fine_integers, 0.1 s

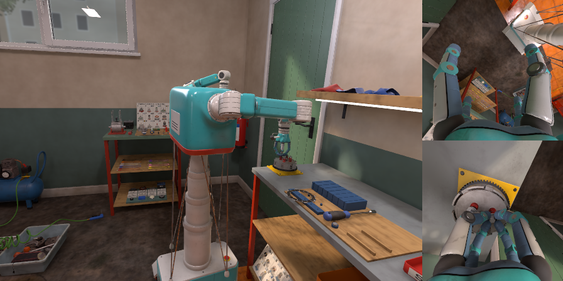R 486 -76 97, 0 0 -100, 59 81 0, 13, tips 0 -13 123, 13 0 124, 0 13 123, -13 0 124. L 299 363 330, 0 0 -100, 0 -100 0, 126, tips 0 73 123, 73 0 123, 0 -73 123, -73 0 123. Base. Camera -366 -1096 482, 36 90 -24, 93 -36 3
48610,-7608,9694,-9770,-29838,-48,1271,0,-1315,12320,1337,0,12358,0,1296,12348,-1304,0,12375,29918,36309,32999,31409,-18,-11,12610,0,7273,12312,7280,0,12308,0,-7277,12310,-7279,0,12308,0,0,0

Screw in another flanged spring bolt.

48603,-7540,9485,-14014,-28095,-49,102,0,-782,12073,560,0,11960,0,463,11949,-526,0,11975,29931,36312,32993,31409,-18,-4,12610,0,7273,12312,7281,0,12308,0,-7277,12310,-7279,0,12309,0,-1,-1
